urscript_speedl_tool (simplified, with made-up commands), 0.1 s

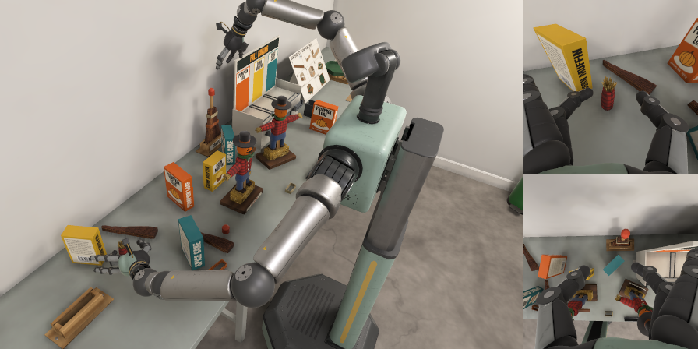R -118 611 1463, -38 91 17, 44 2 90, 62, tips 0 -41 145, 23 102 129, 0 39 147, -23 102 129. L -389 988 778, -53 36 77, 82 0 57, 65, tips 0 48 145, 23 -103 129, 0 -35 147, -23 -102 129. Base. Camera 1095, 4 63 77, 100 -6 0

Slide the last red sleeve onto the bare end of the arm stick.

right: speedl(in_tool([0.000, 0.000, 0.000, 0.00, 0.00, 0.00]), a=5)
right: rq_move(129)
right: set_thumb([0.000, 0.000, 0.000])
right: set_index([0.000, 0.000, 0.000])
right: set_middle([0.000, 0.000, 0.000])
right: set_ring([0.000, 0.000, 0.000])
left: speedl(in_tool([0.000, 0.000, 0.000, 0.00, 0.00, 0.00]), a=5)
left: rq_move(146)
left: set_thumb([0.000, -0.023, 0.002])
left: set_index([0.000, 0.000, 0.000])
left: set_middle([0.000, 0.020, 0.001])
left: set_ring([0.000, 0.000, 0.000])
set_base([0.000, 0.000, 0.00])
